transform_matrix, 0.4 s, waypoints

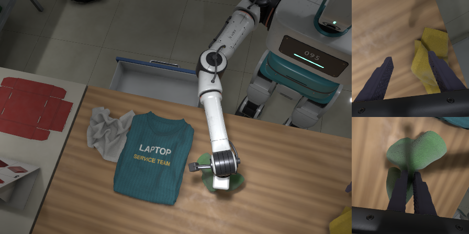R 579 -64 1023, -6 -4 -100, -89 -45 7, 12. L 383 375 974, 11 9 -99, 2 100 9, 68. Base. Camera 742 -12 2072, -22 -27 -94, -55 83 -10
right matrix: 0.453 -0.890 -0.059 0.579 -0.892 -0.451 -0.036 -0.064 0.006 0.069 -0.998 1.023; gripper: 0.012
left matrix: -0.994 0.015 0.107 0.383 0.025 0.996 0.090 0.375 -0.105 0.092 -0.990 0.974; gripper: 0.068
base: 0.000 0.000 0.000

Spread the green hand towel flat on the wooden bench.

right matrix: 0.460 -0.887 -0.034 0.578 -0.888 -0.460 -0.021 -0.062 0.003 0.040 -0.999 1.007; gripper: 0.007
left matrix: -0.994 0.015 0.107 0.383 0.025 0.996 0.090 0.375 -0.106 0.092 -0.990 0.974
